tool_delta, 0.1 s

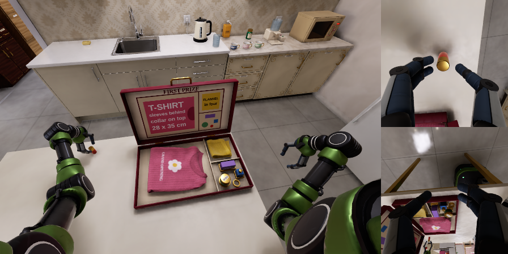R 480 662 365, -25 97 -4, 17 0 -99, 50, tips 0 -34 146, 12 33 147, -12 34 147. L -604 756 502, 0 100 0, 6 0 100, 42, tips 0 30 145, 12 -29 147, -12 -29 147. Base. Head -6 49. Camera 819, 0 75 66, 100 0 0

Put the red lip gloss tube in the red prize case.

R500500500500500500499t500501500i500500500m500500500 L499500511500500500499t500500500i500500500m500501500
